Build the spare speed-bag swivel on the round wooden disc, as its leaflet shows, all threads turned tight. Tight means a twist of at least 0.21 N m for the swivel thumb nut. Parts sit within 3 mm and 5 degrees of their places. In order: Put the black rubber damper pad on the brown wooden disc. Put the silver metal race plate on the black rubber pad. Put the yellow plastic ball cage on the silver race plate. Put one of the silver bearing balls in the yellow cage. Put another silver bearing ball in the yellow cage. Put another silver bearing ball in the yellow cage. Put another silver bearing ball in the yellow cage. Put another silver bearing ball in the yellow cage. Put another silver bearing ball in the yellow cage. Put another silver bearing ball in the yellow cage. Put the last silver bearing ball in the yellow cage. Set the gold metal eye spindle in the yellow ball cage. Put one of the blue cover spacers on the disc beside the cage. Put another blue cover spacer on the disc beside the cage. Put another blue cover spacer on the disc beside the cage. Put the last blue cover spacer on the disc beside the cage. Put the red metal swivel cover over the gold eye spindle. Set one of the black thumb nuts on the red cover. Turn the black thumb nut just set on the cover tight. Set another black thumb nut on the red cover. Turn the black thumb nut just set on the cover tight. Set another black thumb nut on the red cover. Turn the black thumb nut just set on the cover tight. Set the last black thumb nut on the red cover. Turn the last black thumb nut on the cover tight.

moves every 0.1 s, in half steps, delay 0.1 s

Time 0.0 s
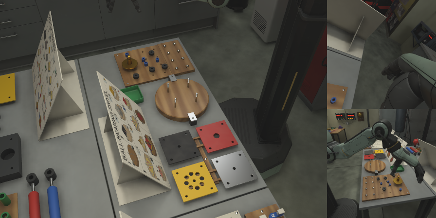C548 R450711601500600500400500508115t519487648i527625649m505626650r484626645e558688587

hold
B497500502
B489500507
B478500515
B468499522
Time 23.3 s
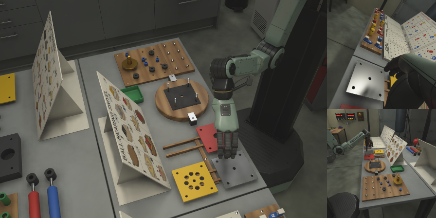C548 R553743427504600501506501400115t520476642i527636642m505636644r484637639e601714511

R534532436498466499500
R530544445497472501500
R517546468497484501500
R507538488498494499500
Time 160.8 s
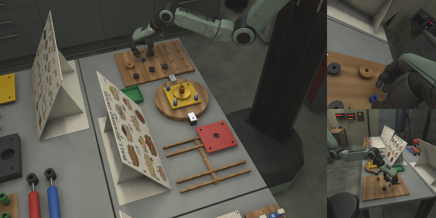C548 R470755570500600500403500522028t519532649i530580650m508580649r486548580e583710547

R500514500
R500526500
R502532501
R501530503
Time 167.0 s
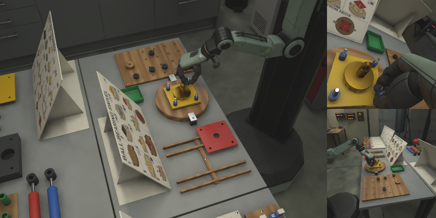C548 R522752517500600500403500523008t520542648i530568650m508570649r486551567e631720538

R500510500
R500508500
hold
R500502500t499508498r500501500
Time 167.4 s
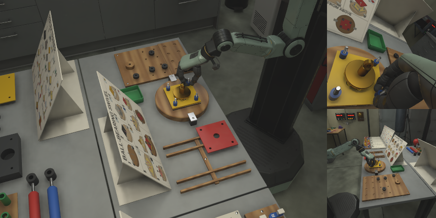C548 R522754517500600500403500522008t520542648i530568650m508570649r486551567e632720538

hold
hold
Rt500504498i500498499m500498499
Rt501500500i500501500m500499500r500499500
Rt500499500m500501500
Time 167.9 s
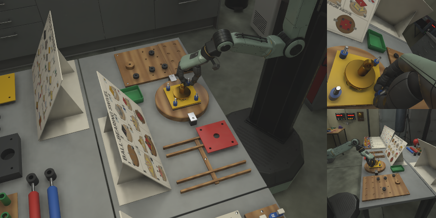C548 R522754517500600500403500523008t519542648i531568650m508570649r486552567e632720538

hold
Rt500499500i500501500m500502500
Ri500502500
Rt500495500i500506500m500506500r500500501
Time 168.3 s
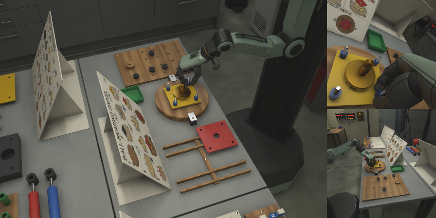C548 R522754517500600500403500522011t520540649i531570650m508572649r486551567e632720538

Rt500491500i500510500m500508500r500498506
Ri500508500r500497508
Rt500496500r500497508
Rr500499506
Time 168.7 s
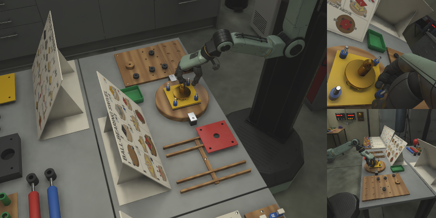C548 R522754517500600500403500522028t519532649i531579650m508580649r486548574e632720538

Rr500500504
R500490500r500501503
R500474500
R500454500
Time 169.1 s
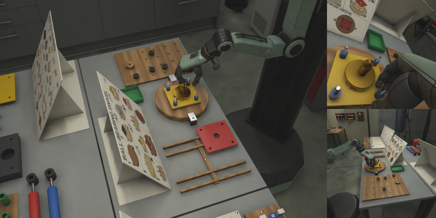C548 R522752517500600500403500523028t519532649i531579650m508580649r486548579e631720538

R500434500
R498432499
R500446500
R500468500
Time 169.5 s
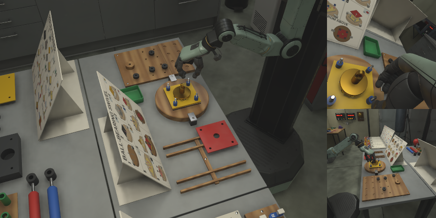C548 R522739517499600500403499522028t519532649i531579650m508580649r486549579e626720536

R500488500
hold
hold
hold
Rt500498501i500505501m500500501
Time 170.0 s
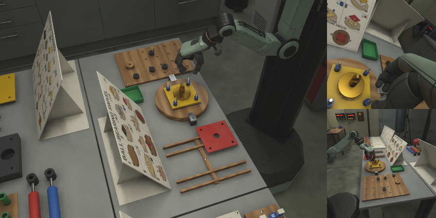C548 R522736517500600500403500523028t519532649i531579650m508580649r486549579e625720536

Rt499481503i501525500m500513501r500500507
Rt499454498i499546494m500537498r498511533
Rt500436483i498561481m498561485r496555554
Rt498446478i496550477m497560477r494598537
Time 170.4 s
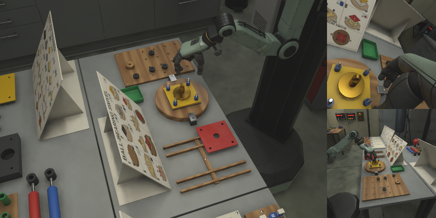C548 R522736517500600500403500522111t519490648i530624645m508616648r484560615e625720536

Rt500467479m497538481r499589512
Rt501487488i498513491r502552491
Rm500506496r503518492
Rt501498498r501510494
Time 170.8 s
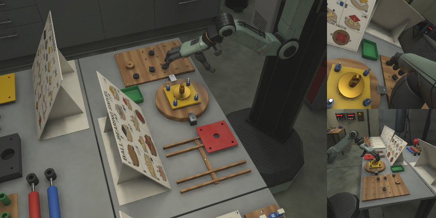C548 R522736517500600500403500522115t519457627i527655627m505654628r484650627e625720536

R501500496500496500500t500503502i500497504m500496504r500500502
R505500487500488500500t500506506i500493507m500491508r500494507
R509500476500478500500t500510509i500489509m500488510r500489511
R513500466500470500500t500511509i500488509m500489509r500489510
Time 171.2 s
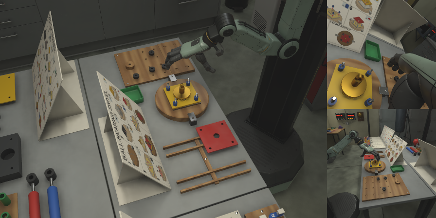C548 R523736514500600500401500513115t519462632i527649633m505647635r484647631e626720536

R515500461498466499500t500511508i500489509m500489509r500492506
R516500459498464499500t500509506i500495504m500495504r500494504
R515500461497462501500t500506503i500495503m500496503r500496502
R515498461497462501500t500503502i500498501m500499500r500497502
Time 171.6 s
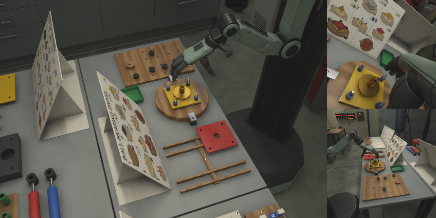C548 R527736505500600499401500485115t519475641i527639641m505638642r484638638e628720537

R516498459498464499500t500494497i500497502m500498501
R516500459498464499500t500492496i500500501
R513500460498462499500t500497497i500499501
R513500460498462499500t500504502
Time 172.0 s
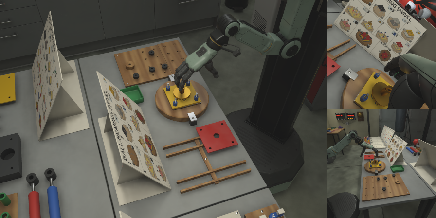C548 R530736496500600499410500457115t520469638i527637642m505636643r484637639e627720537

R516500459498464499500t500505502
R516500459499464497500t500505502
R516500459499464497500t500502500i500498501
R513500460498462499500t500505502i500496502m500498501
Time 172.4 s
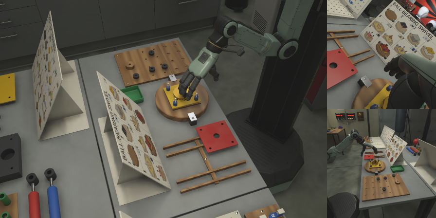C548 R534736486501600499426500433115t519476640i527636643m505636643r484637639e623720535

R515500461498462499500t500500501i500499500m500501500
R516500459498464499500t500502501i500499500m500499500
R516500459498464499500t500499500i500502499m500501500
R516500459499464497500
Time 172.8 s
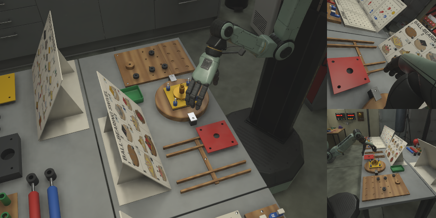C548 R537736477501600499448500414115t519478642i527634643m505635644r484637639e618720533

R513498460499464497500
R515500461499462497500
R516500459498462499500
R514502458498464499500
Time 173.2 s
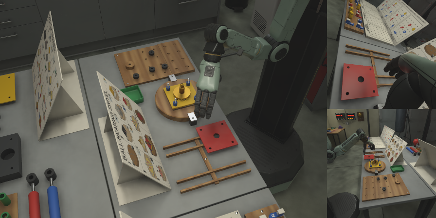C548 R540736468502600499475500403115t519477642i527635643m505636644r484637639e611719530

R516504459501464498500
R515506461501464498500
R514512458498464499500
R516518459498464499500
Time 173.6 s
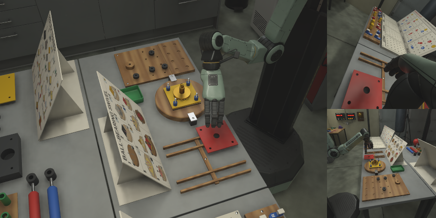C548 R544738459503600500504500400115t519477642i527635643m505636644r484637639e604717525

R515532461499464497500
R514556465501468498500
R510564474500476500500
R504560489
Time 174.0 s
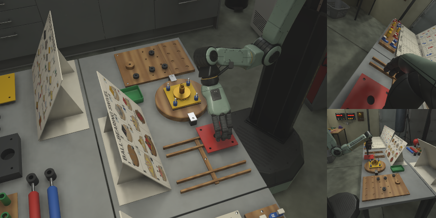C548 R547749451504600502528501404115t519477642i527635643m505636644r484637639e601716521

R501540498
R501516503
hold
R500500500
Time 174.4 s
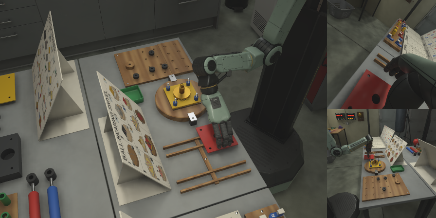C548 R547754451504600501529500404115t519477642i527635643m505636644r484637639e602716522

hold
hold
R500512500
R500528500
R500542500
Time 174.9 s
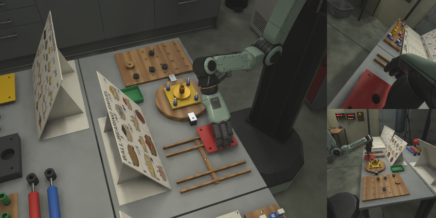C548 R547756451504600501528500404115t519477642i527635643m505636644r484637639e603717522

R498546499498498499500
R500542500
R500532500
R500516500
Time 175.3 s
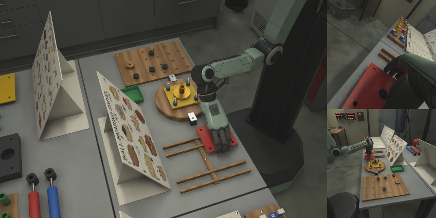C548 R547766451504600501529499404115t519477642i527636643m505636644r484637639e603717523

R500504500
hold
Ri501500500
Rt500502501m500498501r500498501
Rt500505503m500495503r500495503
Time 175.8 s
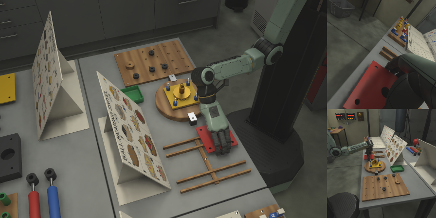C548 R547767451504600500529499404115t519477642i528636643m505636644r484636639e604717523

Rr500495503
Rm500495503r500495503
Rt500502501m500497501r499500500
Rt500512503i499493503m500494501r500498501
Rt500526505i499485505m500490502r500496501
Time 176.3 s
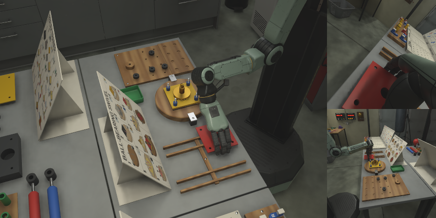C548 R547766450504600500529498404115t519482644i528636643m506635645r484632642e604717523

Rt501536505i499480506m500487502r500494502
hold
Rr500495502
Ri500482505
